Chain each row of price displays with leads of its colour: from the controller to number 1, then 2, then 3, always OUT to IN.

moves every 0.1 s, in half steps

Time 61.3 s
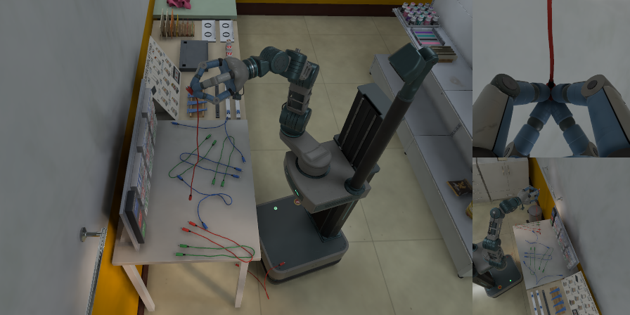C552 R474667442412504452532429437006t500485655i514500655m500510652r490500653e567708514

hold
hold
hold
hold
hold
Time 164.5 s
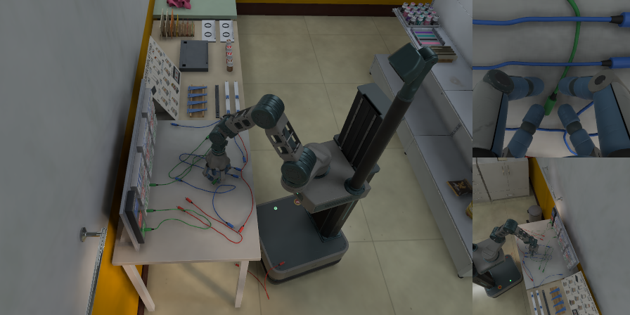C552 R487838486496599486544489411032t500475657i525500657m500525657r475500657e534721475

R495452503480498508500
R496446499465500511500
R498452498463500513500
R498464498467500511500
R499480496480500508500
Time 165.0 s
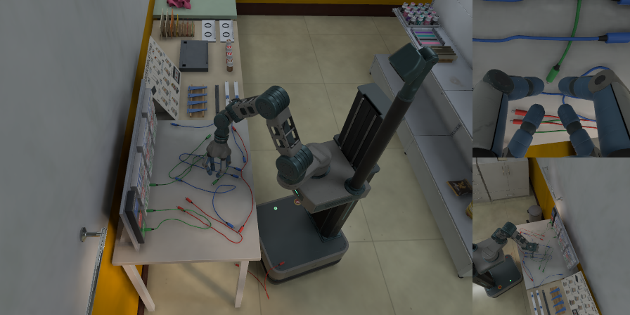C552 R486827485487591462546472416032t500475657i525500658m500525657r475500657e538718484

R500494500491500502500
hold
hold
hold
R499508496493512503500
R500518492487526505500
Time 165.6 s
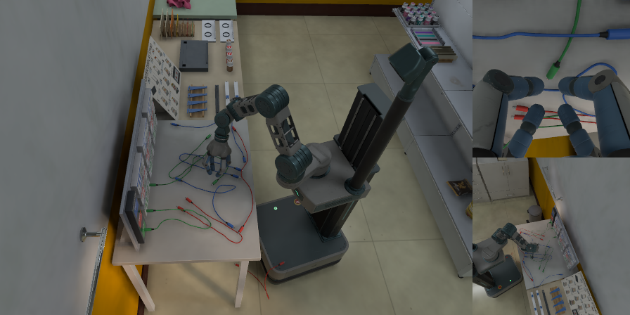C552 R486827484485590459544469416032t500475657i525500658m500525657r475500657e538718486

R502530488481542510500
R503536486479552514500
R503536486481544512500e512522529
R502534490488530510500
R501530494495516505500
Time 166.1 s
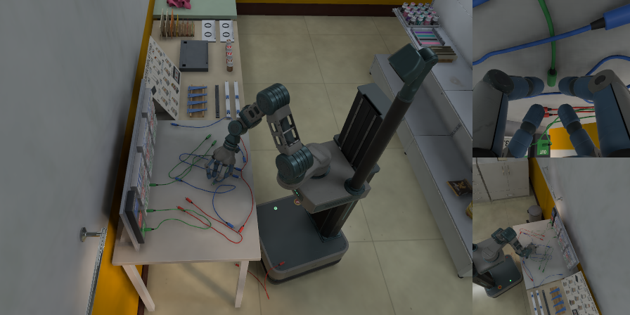C552 R486836481461580455516458411032t500475657i525500658m500525657r475500657e539723493

R500524498
R500518500
R500510500t500505500i494500500m500494500r505500500
Rt500511500i489500500m500488500r511500500
Rt500508501i493500501m500491500r509500501
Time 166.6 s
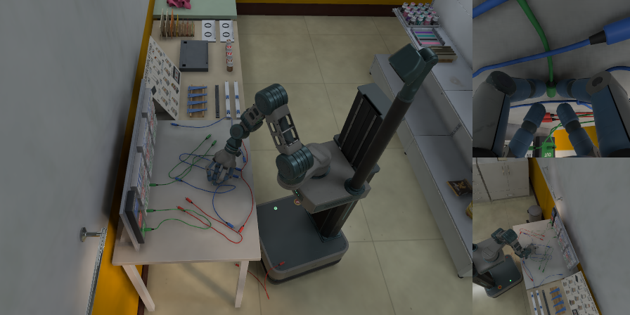C552 R486839481460580456514458411022t500480657i520500657m500521658r478500657e538725495

Rt500509495i485500492m500484491r516500492
Rt500523486i466500478m500467478r533500478
Rt500527483i460500472m500464474r535500474
Rt500520489i470500481m500478486r522500486
Rt500513494i479500489m500487493r514500493
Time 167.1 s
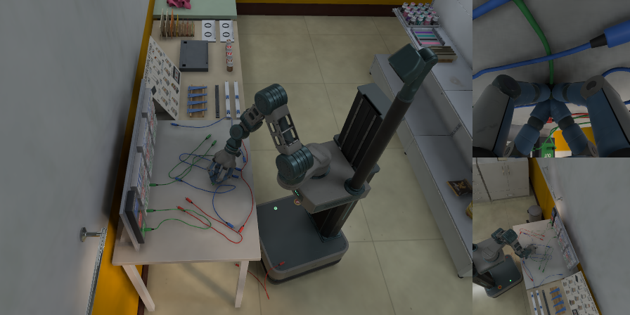C552 R486840481460580456514458411004t500485656i515500656m500508653r491500653e538725495

Rr513500493
Rr514500492
hold
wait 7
R500496500
R500488502
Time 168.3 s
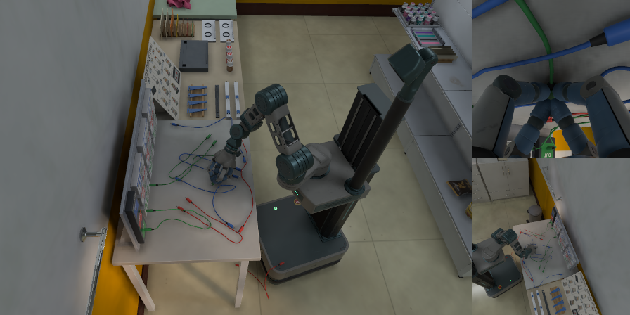C552 R486839481460580456514458411006t500484656i516500657m500509654r490500654e538725495

R501476504
R497464503500504500500
R479458504500510500500
R457460501500518500500
R426470501500528500500
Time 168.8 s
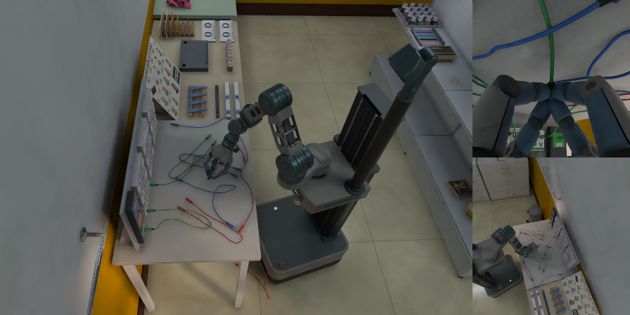C552 R480830482456580460506458410006t500484656i516500657m500509654r490500654e541720490

R402482498500538498500
R382492496500544498500t500515492i476500486m500484490r516500490
R373500493500546500500t500518490i472500482m500480487r521500486
R371506493502548500500t500521488i468500478m500476483r524500483
R373510492502548500500t500523485i465500474m500473479r528500479
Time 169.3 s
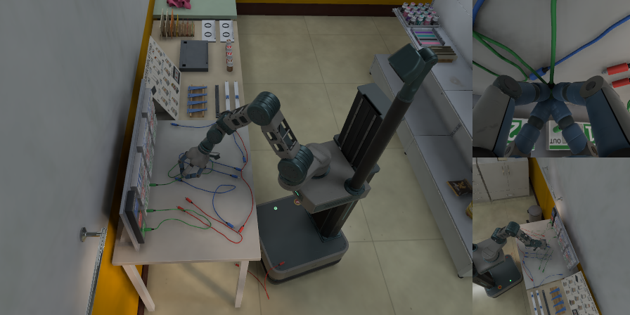C552 R448829481445581480470458414004t500485656i515500657m500508653r491500654e530723481

R386510490502544500500t500526483i461500470m500470475r531500475
R403508494502538500500t500528481i459500466m500467472r534500471
R429506497502528500500
R455504499502518500500
R479504502
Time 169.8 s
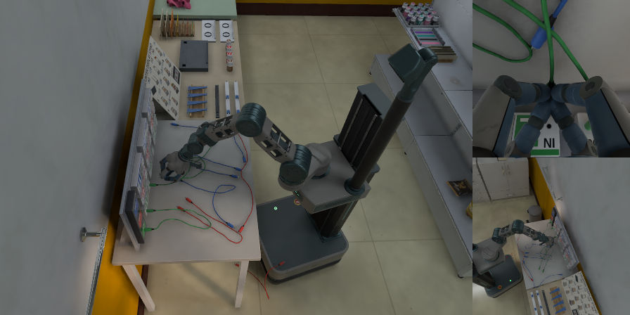C552 R429831480442581494449459425003t500486656i513500656m500508653r491500654e519730473

Rt500525483i463500470m500470475r531500474
R500500502500502502500t500520488i469500478m500476483r525500482
Rt500515492i477500485m500483489r518500489
R500500500t500512494i481500489m500487493r513500492
Rm500487492
